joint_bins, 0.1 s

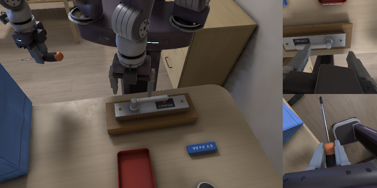R joints 45 4 27 138 0 12 -127, 206 -334 168, 0 0 -100, -99 14 0, 26. L joints -30 19 15 117 0 30 30, 347 21 193, 0 0 -100, 0 -100 0, 94. Torso joints 849. Base. Camera 694 69 621, -61 -4 -79, -9 100 2

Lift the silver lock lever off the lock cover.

128 127 128 129 128 128 128 0 128 127 128 129 128 127 128 255 128 128 128 128
